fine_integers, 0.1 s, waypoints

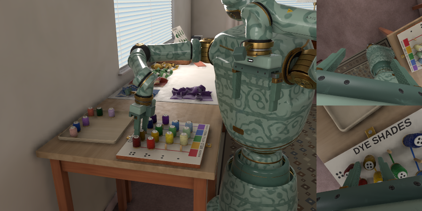R 530 -151 59, 7 -14 -99, -88 -48 0, 42. L 406 271 276, 0 0 -100, 0 -100 0, 110. Base. Camera 968 746 524, -47 -81 -35, -86 51 -3
53026,-15090,5851,26251,-15589,2059,4208,40587,27086,27610,-31403,-38,49,11000,0,0,0

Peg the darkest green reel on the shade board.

53441,-19665,9314,26307,-15593,2018,4208,40588,27138,27617,-31403,-40,32,11000,-3,2,-1
